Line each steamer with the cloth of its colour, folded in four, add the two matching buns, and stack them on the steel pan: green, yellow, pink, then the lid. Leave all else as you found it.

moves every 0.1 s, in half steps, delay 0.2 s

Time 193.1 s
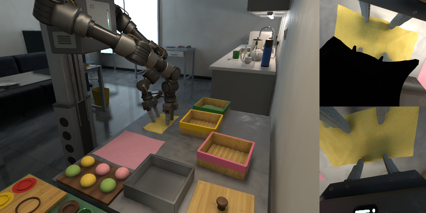C522 R510634518500600500539500592058e472530485 L490633527536592485461500408057e493549596

hold
L500500500500500500500
R500500500
hold
hold
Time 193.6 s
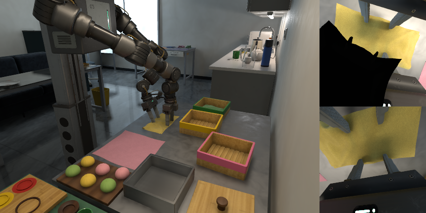C522 R510635518500600499540501592058e471530487 L490634527536592485460500408057e493549596

R500502500 L498502501
R500504500 L500504500
R498506501 L500506500
L500506500
R500506500 L500506500
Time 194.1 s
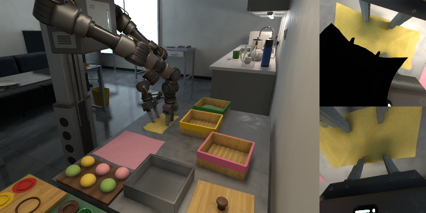C522 R510636518500600500540501591058e471531488 L490635527536592485460500408057e493549596

R500506500
R499506498500500500500
R499504498
hold
hold
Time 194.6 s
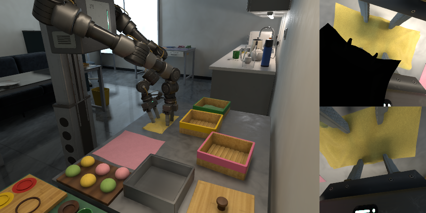C522 R510636518500600500540500592058e471531488 L490635527536592484460500408057e493549596

R499504498500500500490 L500506500500500500490
R499506498500500500490 L500504500500500500490
R499504498500500500490 L500504500501500502490
R499504498500500500490 L500504500501500502490
R500506500500500500490 L501504502500500500490
L501506502500500500490
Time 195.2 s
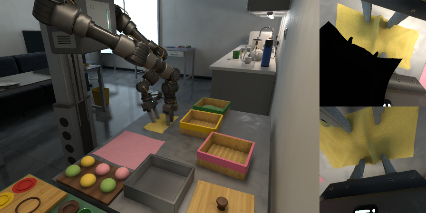C522 R510636518500600500540500592038e471531487 L490635527536592484460500408048e493550596

R498504501
hold
L500504500
R499506498500500500503
L500504500500500500503
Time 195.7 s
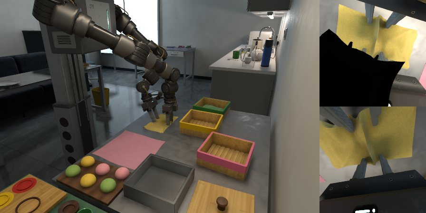C522 R510636518500600500540500592038e471531487 L490635527536592484460500408038e493550596

hold
hold
R499504498501500502497 L501504502501500502497
hold
hold
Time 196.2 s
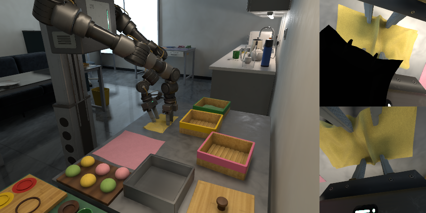C522 R510636518501600500540500592041e471531487 L490635527536592484460500408041e493550596

hold
hold
hold
R500506500500500500490 L500504500500500500490
R500504500500500500490 L500504500500500500490
R500506500500500500490 L501504502500500500490
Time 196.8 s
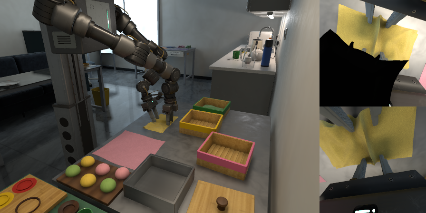C522 R510636518500600500540500592028e471531488 L490635527536592484460500408038e492550596

L503506501500502500490
L502506499501502502490
R499506498 L500504500501500502500
hold
L501506502
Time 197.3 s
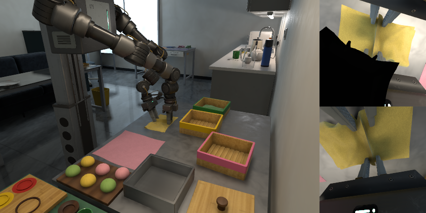C522 R510636518500600500540500592019e471531488 L490635527536592484460500408019e493549596

hold
hold
R500504500500500500490 L501506502500500500490
R500506500500500500490 L501506502500500500490
R499506498500500500490 L501506502501500502490
R501504497500500500495 L501504502501500502492
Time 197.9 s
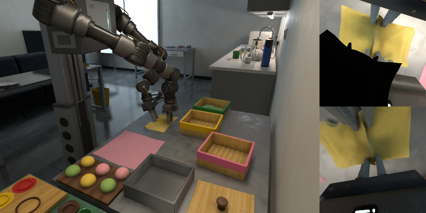C522 R510636518500600500540500592012e471531488 L490635527536592484460500408019e493549596

hold
R502506499
L500506500502500499495
hold
R501506497500500500490
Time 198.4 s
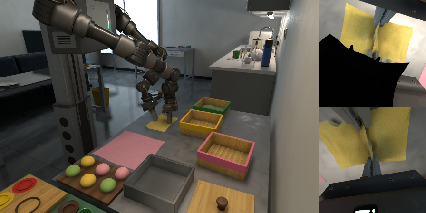C522 R510636518500600500540500592003e471531488 L490635527536592484460500408003e493550596

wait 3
L499504503
hold
hold
R501502497 L501502502
R501498497 L501498502
R502492499 L501492502
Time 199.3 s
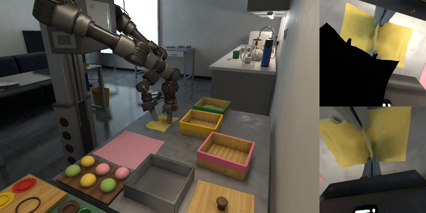C522 R510636518500600500540500592003e471531487 L490635527537592484460500408003e492550596

R500484500 L500484500
R499478498 L497478499
R499474498 L497476499
R500472500 L500474500
R502474499 L500474500
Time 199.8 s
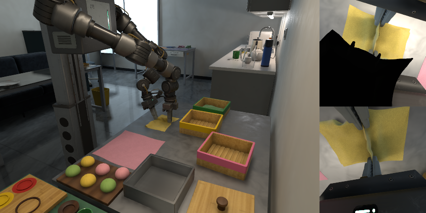C522 R510632518500600500540500592003e474528483 L490631527536592485460500408003e492550597

R500478500 L500478500e502498495
R500480500 L499480498e503498492
R500486500 L500486500e502500495
R500492500 L500492500
R500496500
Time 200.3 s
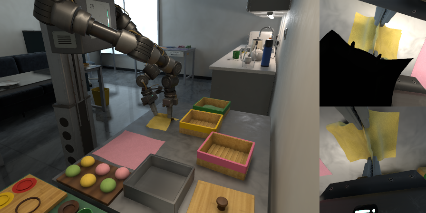C522 R510626518500600500540500592003e476524479 L490625527536592484460500408003e492550596

hold
hold
L498500501
R499496498500502500500 L498496501500502500500
R499488498500504500500 L498488501
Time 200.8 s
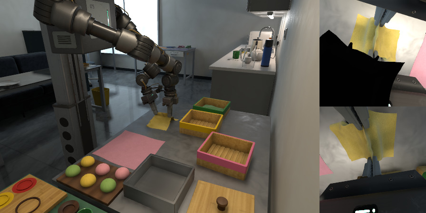C522 R510625518500600500540500592003e476524479 L490624527536592485460500408003e492551595

R499474498500506500500 L501474502500506500500
R498458496500510500500 L501460502500512500500e521480496
R497448495500516500500 L503450505500516500500e537460494
R496448493498522501500 L505448506501520502490e546446497
R497450490498526501500 L510448506503526501500e548440506
